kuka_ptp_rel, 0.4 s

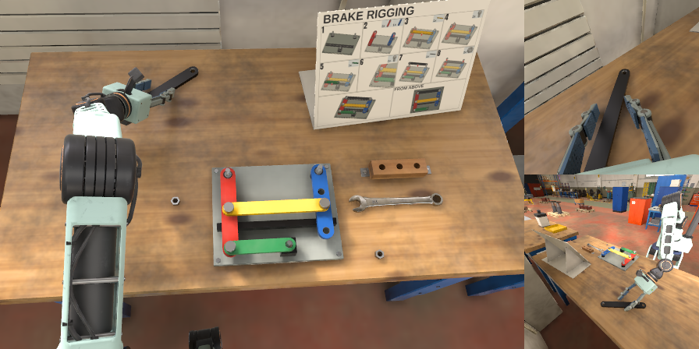R joints 18 59 24 86 -113 38 -59, 766 -146 877, 63 -44 -64, -57 -82 -1, 58. Torso joints 363. Base. Camera 76 -222 1812, 38 -14 -91, -23 -97 5

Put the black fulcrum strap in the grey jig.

PTP_REL {A1 -5.81, A2 5.18, A3 0.48, A4 -11.84, A5 15.27, A6 13.05, A7 -3.50}
GRIP(48.7)
